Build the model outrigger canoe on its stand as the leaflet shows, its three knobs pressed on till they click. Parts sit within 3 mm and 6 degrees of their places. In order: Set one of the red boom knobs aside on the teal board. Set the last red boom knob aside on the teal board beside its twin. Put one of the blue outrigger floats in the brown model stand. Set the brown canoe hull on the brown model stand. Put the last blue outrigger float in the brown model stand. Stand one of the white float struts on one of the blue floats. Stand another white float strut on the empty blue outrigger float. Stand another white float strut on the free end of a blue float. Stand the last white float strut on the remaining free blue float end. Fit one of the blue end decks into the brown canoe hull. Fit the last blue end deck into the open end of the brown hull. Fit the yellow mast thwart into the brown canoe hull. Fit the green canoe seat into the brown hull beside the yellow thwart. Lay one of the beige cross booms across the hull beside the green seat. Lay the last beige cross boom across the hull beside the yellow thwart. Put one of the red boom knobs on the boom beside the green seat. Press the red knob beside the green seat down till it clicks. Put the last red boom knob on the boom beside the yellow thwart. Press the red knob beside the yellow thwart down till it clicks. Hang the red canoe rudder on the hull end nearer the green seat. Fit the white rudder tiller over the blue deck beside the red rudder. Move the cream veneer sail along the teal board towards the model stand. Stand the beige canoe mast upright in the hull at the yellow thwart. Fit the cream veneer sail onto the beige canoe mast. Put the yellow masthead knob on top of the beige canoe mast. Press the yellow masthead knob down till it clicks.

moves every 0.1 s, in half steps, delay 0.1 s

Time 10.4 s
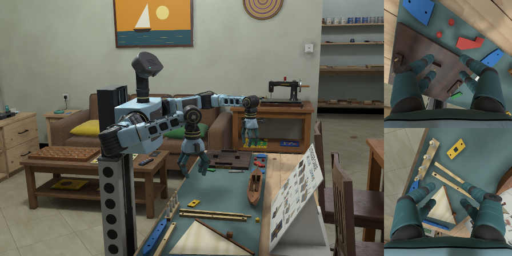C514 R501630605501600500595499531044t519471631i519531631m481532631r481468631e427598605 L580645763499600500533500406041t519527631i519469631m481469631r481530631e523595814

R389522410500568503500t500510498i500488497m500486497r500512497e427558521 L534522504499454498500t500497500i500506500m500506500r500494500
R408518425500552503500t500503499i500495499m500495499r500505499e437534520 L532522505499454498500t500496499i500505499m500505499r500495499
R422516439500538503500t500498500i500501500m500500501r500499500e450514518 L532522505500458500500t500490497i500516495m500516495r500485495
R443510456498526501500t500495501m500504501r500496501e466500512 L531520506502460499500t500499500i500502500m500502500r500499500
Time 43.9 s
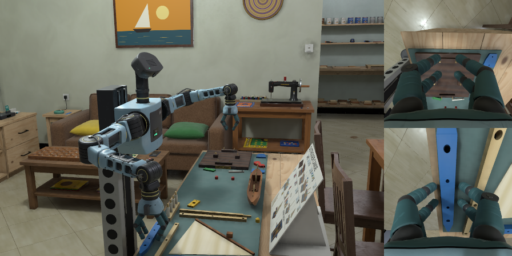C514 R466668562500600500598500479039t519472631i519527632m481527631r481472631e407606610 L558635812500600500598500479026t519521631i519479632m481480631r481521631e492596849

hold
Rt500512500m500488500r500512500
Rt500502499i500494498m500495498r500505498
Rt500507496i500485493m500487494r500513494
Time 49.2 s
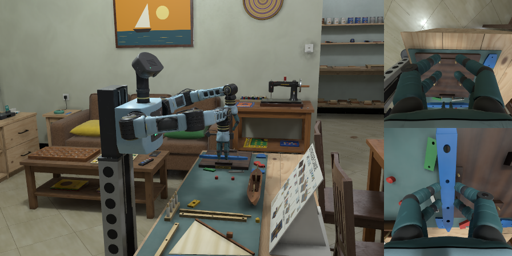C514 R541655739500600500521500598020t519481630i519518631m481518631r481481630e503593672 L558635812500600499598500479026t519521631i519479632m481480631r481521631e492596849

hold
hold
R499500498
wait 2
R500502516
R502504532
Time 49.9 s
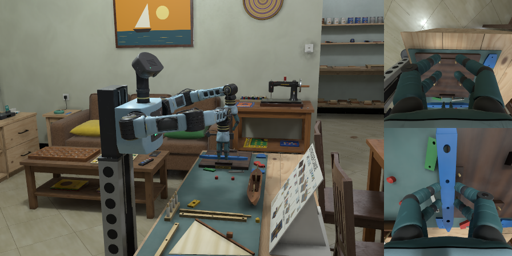C514 R541655738500600500521500598020t519481630i519518631m481518631r481481630e503593672 L558635812500600499598500479026t519521631i519479632m481480631r481521631e492596849

R502508534500500497500
R500508528
R500506516
hold
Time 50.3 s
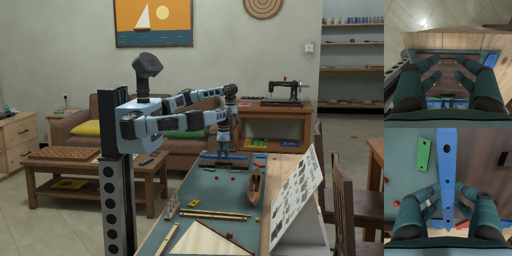C514 R542656743500600500521500598020t519481630i519518631m481518631r481481630e503595677 L558635813500600499598500479026t519521631i519479632m481480631r481521631e492596849

hold
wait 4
R496500498
R497502497500502500500
R497506497
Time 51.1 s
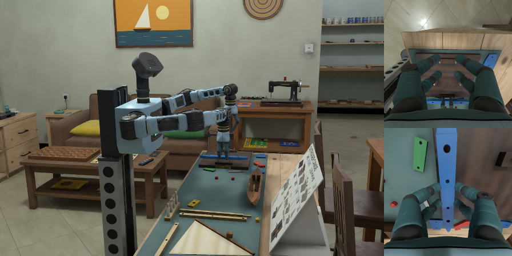C514 R542656744501600500521500598020t519481630i519518631m481518631r481481630e503595678 L558635812500600499598500479026t519521631i519479632m481480631r481521631e492596849

R497508497
R496510498502500499500
R497510500
R499510498
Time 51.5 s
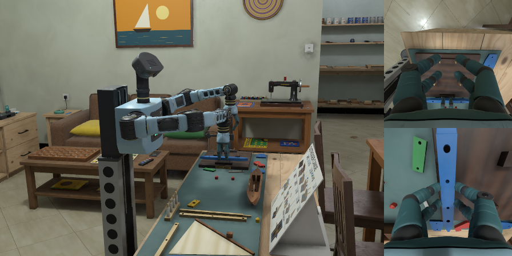C514 R542658744501600500522500598020t519481630i519518631m481518631r481481630e503596678 L558635812500600499598500479026t519521631i519479632m481480631r481521631e492596849

R499510498
R499510498
R497510497
R496508498
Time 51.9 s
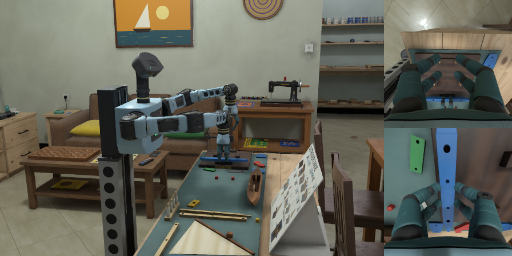C514 R542660744501600501522499598020t519481630i519518631m481518631r481481630e503597678 L558635812500600499598500479026t519521631i519479632m481480631r481521631e492596849

hold
hold
R499500498
hold
hold
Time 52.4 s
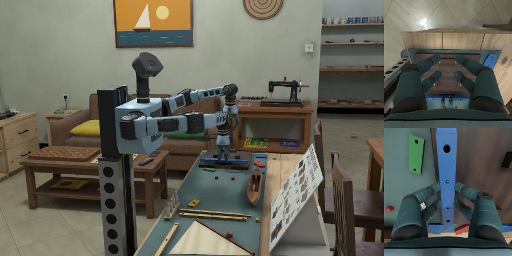C514 R542661744501600501522499598020t519481630i519518631m481518631r481481630e503597678 L558635812500600499598500479026t519521631i519479632m481480631r481521631e492596849

Rt500510497i500483493m500484494r500517494
Rt500503499i500494498m500494498r500506498
Rt500499500i500501500m500501500r500499500
R496500498500500500500t500497500i500503500m500503500r500497500
Rt500495500i500505500m500505500r500495500
hold
R499498498t500498500i500505500m500504500
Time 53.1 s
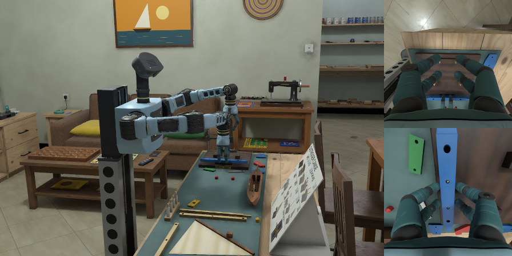C514 R542661744501600501522499598028t519477630i519522631m481522631r481478631e503597678 L558635812500600499598500479026t519521631i519479632m481480631r481521631e492596849

Rt500499500m500503500r500498500
Rt500499501
Rr500499500
Rt500499501m500501500r500499500
Rt500499500
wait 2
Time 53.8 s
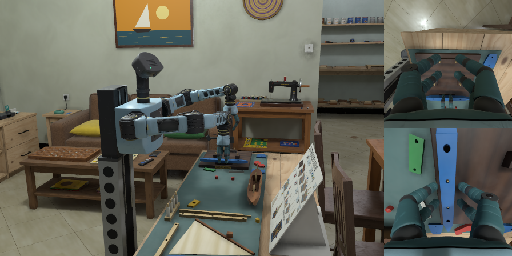C514 R542661744501600501522499598035t519474631i519526631m481526631r481475631e503597678 L558635812500600499598500479026t519521631i519479632m481480631r481521631e492596849

R496480498
R496462498
R499446498e498470504
R499444498
R499452498
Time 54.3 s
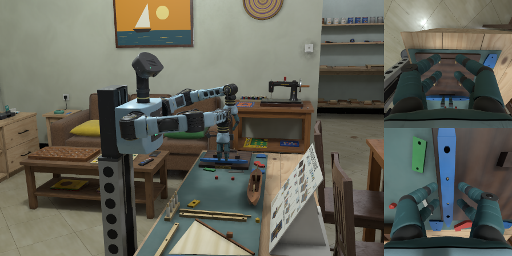C514 R542656744501600501522499598035t519474631i519526631m481526631r481474631e503595678 L558635812500600499598500479026t519521631i519479632m481480631r481521631e492596849

R497466500
hold
R497490497
R497496497
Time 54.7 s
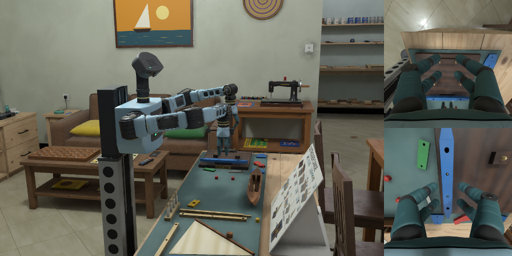C514 R542650744501600501522499598035t519474631i519526631m481526631r481474631e503592678 L558635812500600499598500479026t519521631i519479632m481480631r481521631e492596849

hold
hold
hold
B500495500
B500485500
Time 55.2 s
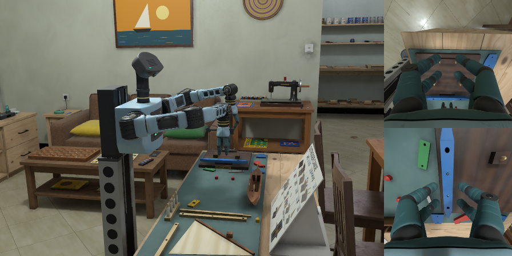C514 R542650744501600501522499598035t519474631i519526631m481526631r481474631e503591678 L558635812500600499598500479026t519521631i519479632m481480631r481521631e492596849

B500474500
B500464500
B500454500
B500446500
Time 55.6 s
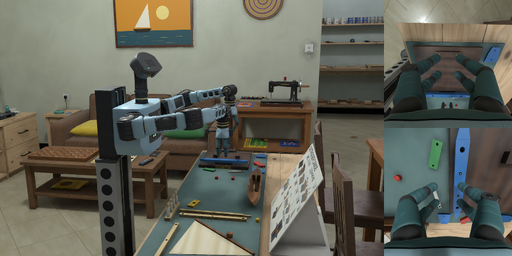C514 R540650735501600500522499598035t519474631i519526631m481526631r481474631e501591667 L556635803500600499598500480026t519521631i519479632m481480631r481521631e490596839

B500441500
B500437500
B500434500
B500432500
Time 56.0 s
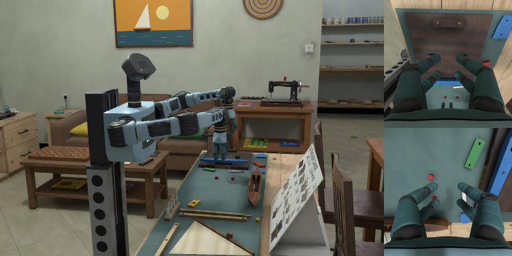C514 R535650710501600501522499598035t519474631i519526631m481526631r481474631e495591643 L550635778500600499598500479026t519521631i519479632m481480631r481521631e485596815

B500433500
B500435500
B500439500
B500445500
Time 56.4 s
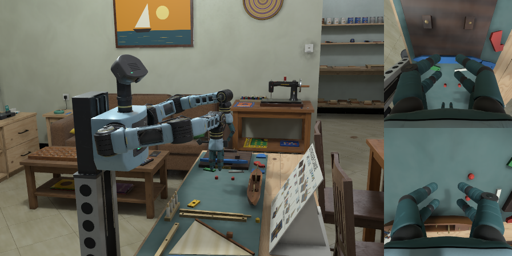C514 R529650682501600501522499598035t519474631i519526631m481526631r481474631e489591616 L544634750500600500598500479026t519521631i519479632m481480631r481521631e479596787

B500453500
B500461500
B500471500
B500481500
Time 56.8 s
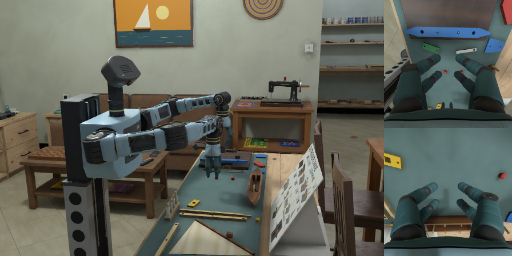C514 R524650661501600501522499598035t519474631i519526631m481526631r481474631e485592595 L540634729500600500598500479026t519521631i519479632m481480631r481521631e474596766

hold
hold
hold
hold
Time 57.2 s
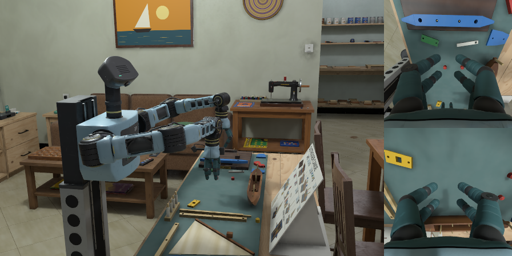C514 R523650656501600501522499598035t519474631i519526631m481526631r481474631e484592590 L539635725500600500598500479026t519521631i519479632m481480631r481521631e473596761

hold
hold
hold
hold
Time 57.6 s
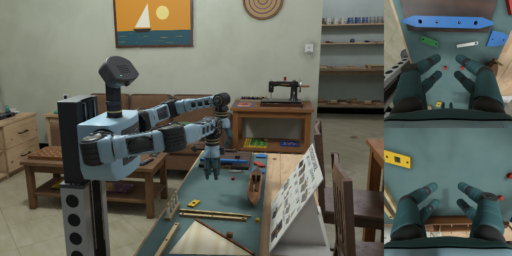C514 R523650657501600501522499598035t519474631i519526631m481526631r481474631e484591590 L539635725500600500598500479026t519521631i519479632m481480631r481521631e473596761

hold
hold
hold
R494484477t500499500i500502500m500502500r500498500 L510502471t500504499i500496499m500495500r500505500
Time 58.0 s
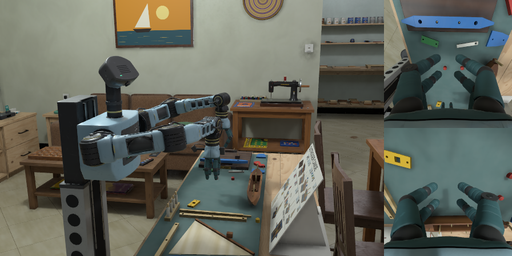C514 R523650657501600500522499598035t519474631i519526631m481526631r481474631e484591590 L539635725500600499598500479026t519521631i519479632m481480631r481521631e473596761

R488472450 L524508444t500516499i500484499m500483500r500517500
R480468405 L542514406t500522500i500477500m500477500r500523500
R474474369t500499500e488480374 L554518379
R468480343e474482354 L563522362
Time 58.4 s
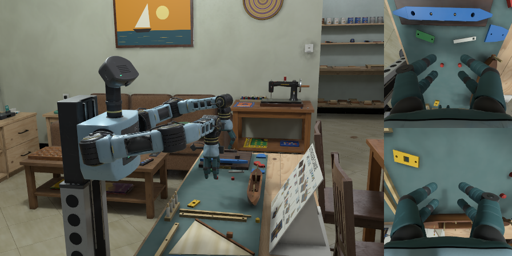C514 R522647651501600501522499598038t519473631i519527631m481527631r481473631e484590583 L542636718500600499598500480050t519534631i519468631m481468631r481533631e479596758

R465482333498498501500 L565522355m500495500
R462484330 L566524353
R462484330 L564524353
R462484330498498504500e421504368 L565524355
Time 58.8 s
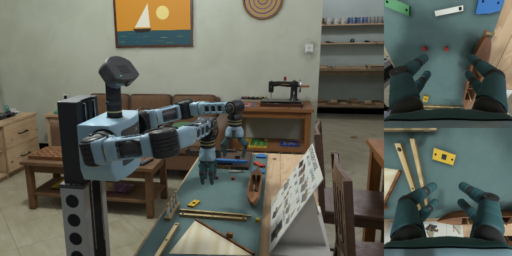C514 R517643625502600501521498598039t519472631i519527631m481527631r481473631e477587558 L553640695499600500598501479071t519544631i519456631m481457631r481544631e494595744

R464484328e410502380 L562522357
R465484330e399502389 L558520368500500497500
R464486331498498501500 L551520382
R464484331 L541520405
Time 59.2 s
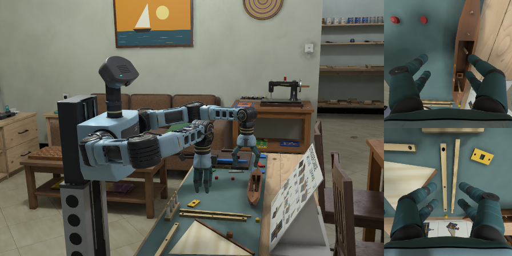C514 R511641597501600501520499598039t519472631i519527631m481528631r481473631e463588537 L563644672499600500598501479072t519544631i519456631m481456631r481544631e506595723

R464484331497498503500 L530520426
R464484331497498503500 L520522455
R464484331 L511520478
R465484333e400514463 L505514493
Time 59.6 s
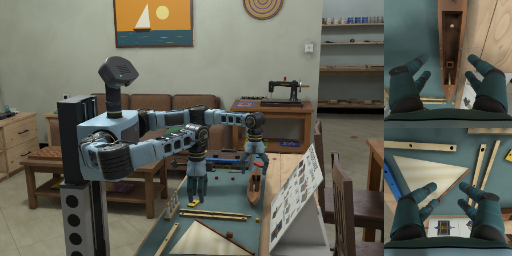C514 R505638570501600501519499598039t519472631i519527631m481528631r481473631e444591523 L569647658499600500598501479072t519544631i519456631m481456631r481544631e509596706

R465484336e408512472
R466486347 L498502501
R469488360498498501500
R475490384
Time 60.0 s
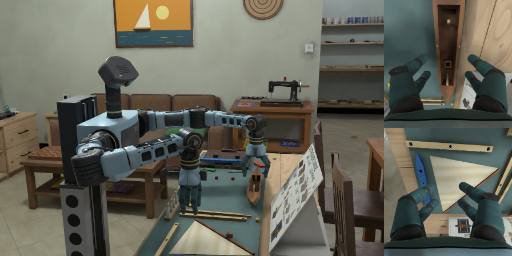C514 R499636543501600501519499598039t519472631i519527631m481528631r481473631e427593518 L570649657500600500598500479072t519544631i519456631m481456631r481544631e509597705

R480492405
R484492433
R488494456
R494496477
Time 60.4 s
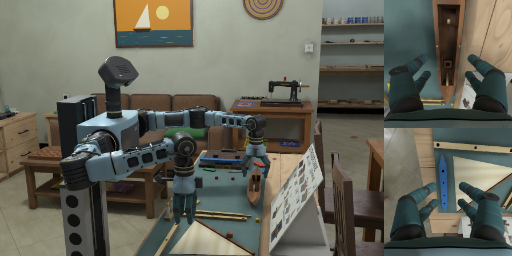C514 R496635526500600501518498598039t519472631i519527631m481528631r481473631e421595517 L570649657500600500598500479072t519544631i519456631m481456631r481544631e509597705

hold
hold
hold
R497498503
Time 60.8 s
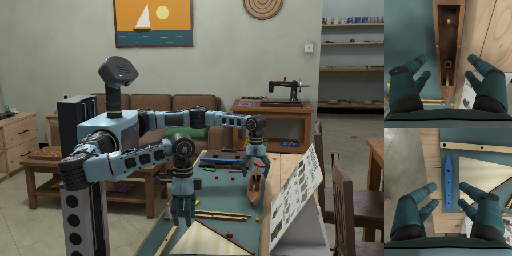C514 R495634523500600501518499598039t519472631i519527631m481528631r481473631e420595517 L570649657500600500598500479072t519544631i519456631m481456631r481544631e509597705

hold
L497510503
L497532503500502500500
L497550505
L497556505
L498548504
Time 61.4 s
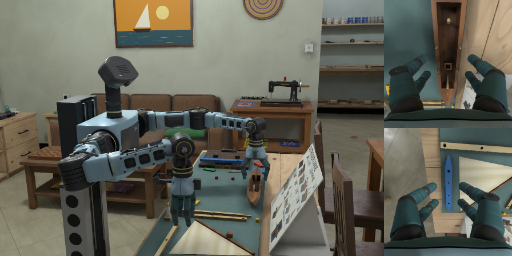C514 R495634523500600501518499598039t519472631i519527631m481528631r481473631e420595517 L570653657500600500598500479072t519544631i519456631m481456631r481544631e509599705

L497534503
L498520501
hold
hold
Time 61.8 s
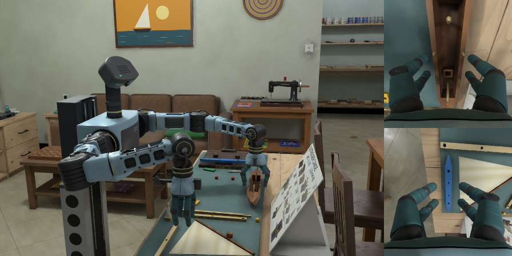C514 R495634523500600501518499598039t519472631i519527631m481528631r481473631e420595517 L570660657500600500598500479072t519544631i519456631m481456631r481544631e509602705

hold
hold
Lt500489500i500511500m500512500r500488500
hold
Lt500489500i500511500m500512500r500488500
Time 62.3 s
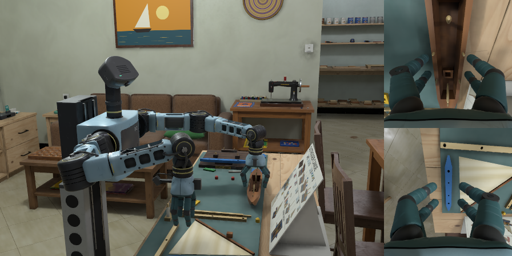C514 R495634523500600501518499598039t519472631i519527631m481528631r481473631e420595517 L570660657500600500598500479063t519539631i519460632m481461631r481540631e509602705

Li500510500m500505500r500495500
Lt500499500i500501500m500501500r500499500
Lt500490498i500516497m500516497r500484497
Lt500479494i500531490m500532490r500468490
Lt500471490i500542483m500542483r500458483
L497488503
L497468503
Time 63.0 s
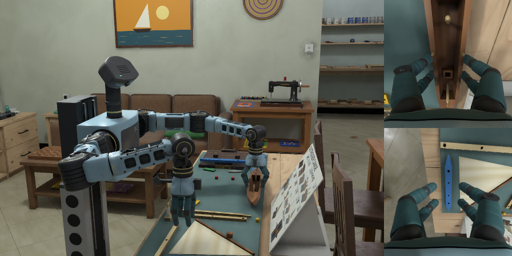C514 R495634523500600501518499598039t519472631i519527631m481528631r481473631e420595517 L570661657500600500598500479049t519532631i519467631m481467631r481532631e509602705

L495444507t500474492r500461484
L494424515500498500500
L490418544500488500500
L481430588500474500500
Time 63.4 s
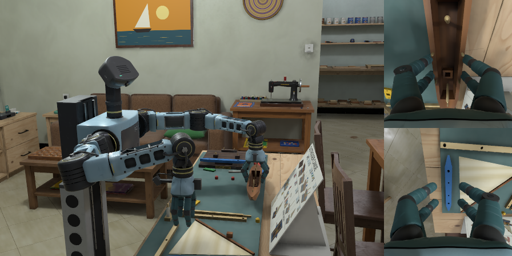C514 R495634523500600501518499598039t519472631i519527631m481528631r481473631e420595517 L569654658500600500598500479048t519531630i519467631m481467631r481532631e509599706

L472448628500460500500
L468468655500450500500
L465482667498440501500e448490627
L464488671500434503500
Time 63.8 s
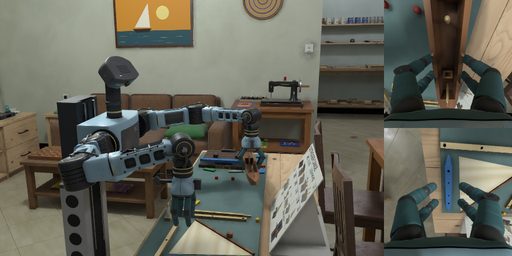C514 R495634523500600501518499598039t519472631i519527631m481528631r481473631e420595517 L567644675501600500600499497048t519531630i519467631m481467631r481532631e506595722

L462490670500428503500
L462490670501424502500
L462490670501420502500
L464490671501420502500
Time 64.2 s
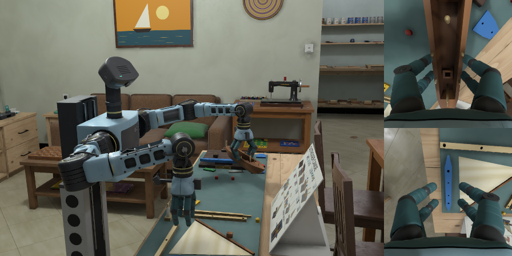C514 R495634523500600501518499598039t519472631i519527631m481528631r481473631e420596517 L562642702500600500593500536048t519531630i519467631m481467631r481532631e496595742

L464490671501420502500
L465490670501422502500
L464490668501424502500
L464490668501428502500
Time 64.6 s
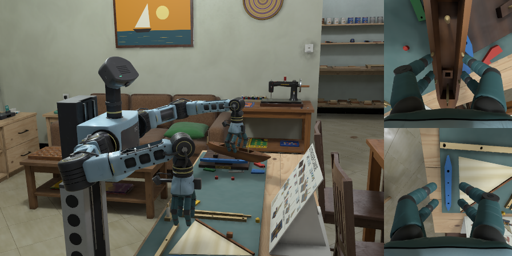C514 R495634523500600501518499598039t519472631i519527631m481528631r481473631e420596517 L557641730500600499569500573048t519531630i519467631m481467631r481532631e484596754

L464490665502436499500
L465492657502444499500
L469498636503456500500
L474508611501466502500
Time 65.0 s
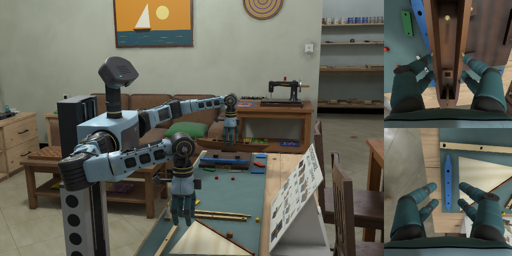C514 R495634523500600501518499598039t519472631i519527631m481528631r481473631e420596517 L552640757500600499537501593048t519531630i519467631m481467631r481532631e476597760

L482518576501478502500
L488524543
L494522518
L497512505502498499500
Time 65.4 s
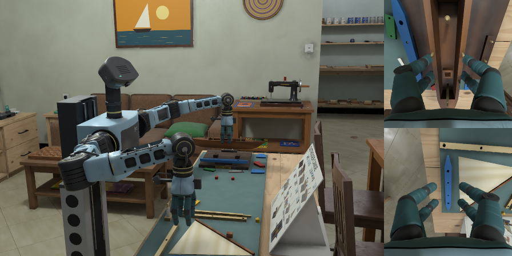C514 R495634523500600500518500598039t519472631i519527631m481528631r481473631e420596517 L549642772499600499523501597048t519531630i519467631m481467631r481532631e474598761

hold
hold
hold
hold
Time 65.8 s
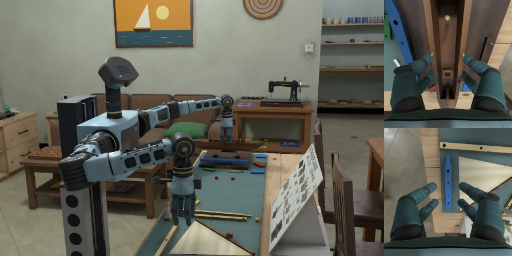C514 R495634523500600500518500598039t519472631i519527631m481528631r481473631e420595517 L549644773500600500522500598048t519531630i519467631m481467631r481532631e474598761

hold
L497496497
hold
hold
L497496497
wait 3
L497510500
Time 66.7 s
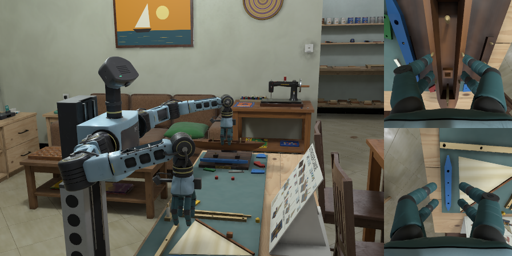C514 R495634523500600500518500598039t519472631i519527631m481528631r481473631e420596517 L549644772500600500522500598048t519531630i519467631m481467631r481532631e474598761

L497520500
L497520500
hold
hold
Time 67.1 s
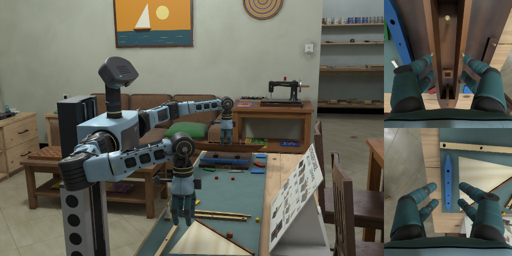C514 R495634523500600500518500598039t519472631i519527631m481528631r481473631e420596517 L549647772500600500522500598048t519531630i519467631m481467631r481532631e473599761

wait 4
L499498498
L497502500
L497504500499502498500
L497508500
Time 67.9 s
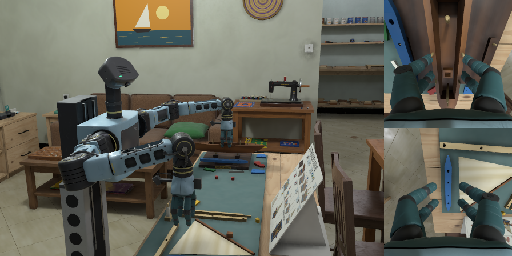C514 R495634523500600500518500598039t519472631i519527631m481528631r481473631e420596517 L549648772500600500522500598048t519531630i519467631m481467631r481532631e473599761

L497508500
L499510498500500500500
L499510498
L499510498
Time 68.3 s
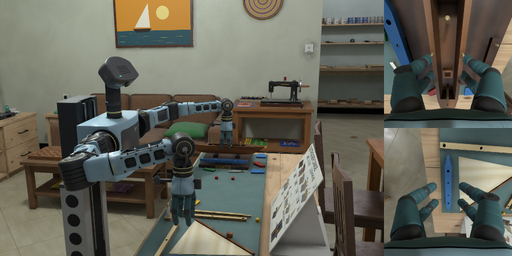C514 R495634523500600500518500598039t519472631i519527631m481528631r481473631e420596517 L549650772500600499523501597048t519531630i519467631m481467631r481532631e473599762

L497508500
hold
hold
hold
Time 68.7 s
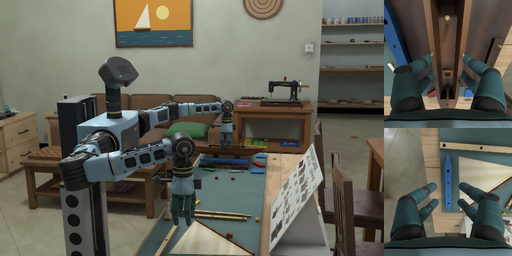C514 R495634523500600500518500598039t519472631i519527631m481528631r481473631e420596517 L549651772500600499522501597048t519531630i519467631m481467631r481532631e473600762

hold
L499498498t500487497i500522494m500523494r500479494
Lt500499500i500499500m500499500r500499500
Lt500502500i500498500m500498500r500502500
Lt500504500i500496500m500496500r500504500
Lt500509500i500492500m500492500r500509500
L497498500t500510500i500492500m500491500r500510500
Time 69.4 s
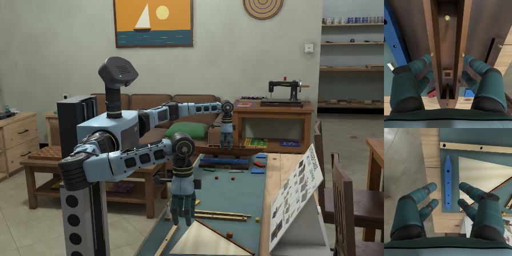C514 R495634523500600500518499598039t519472631i519527631m481528631r481473631e420595517 L549652772500600499522501597054t519534631i519464631m481464631r481534631e473600761

Lt500506500i500495500m500495500r500506500
hold
hold
hold
R516524497 L497468497t500503501i500497500m500497500r500503500
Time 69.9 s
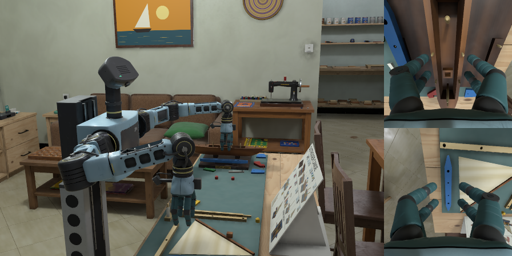C514 R495634523500600500518499598039t519472631i519527631m481528631r481473631e420595517 L549651772500600499522501597069t519542631i519458631m481458631r481542631e473600762

R537550495498500501500 L497438493500504500500e505484496
R556578493 L494424477500526500500t500502500e502480499
R564590490 L493432459500552500500m500499500
R559588491499502498500 L491452448500574500500
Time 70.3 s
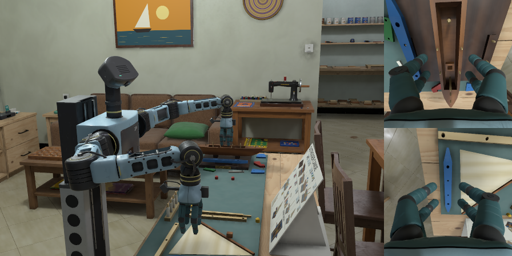C514 R501643522499600500518500598039t519472631i519527631m481528631r481473631e424596517 L549643770500600499529501596074t519545631i519455631m481455631r481545631e473598761

R548576492 L489470445500584500500
R529556494 L489484445500588500500
R515540496 L487492446500588500500
R504522499 L490494449499588498500
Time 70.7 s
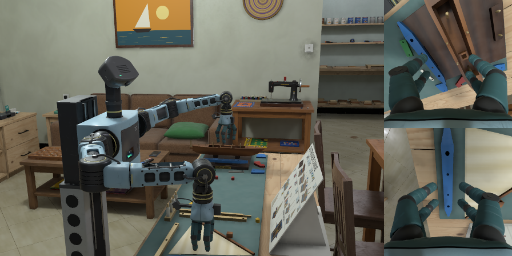C514 R509655521499600500519500598039t519472631i519527631m481528631r481473631e432597519 L547638762500600500570500572074t519545631i519455631m481455631r481545631e472597762

L489494452499588498500
L489494455500590500500
L489494455500590500500
L490494456500588500500
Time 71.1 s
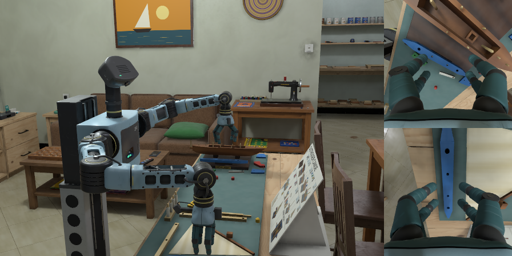C514 R509657521500600500519500598039t519472631i519527631m481528631r481473631e433598519 L546637754500600500596500529074t519545631i519455631m481455631r481545631e471597763

L490494456500588500500
L492496458500588500500
L492496458498588501500
L492496458498588501500
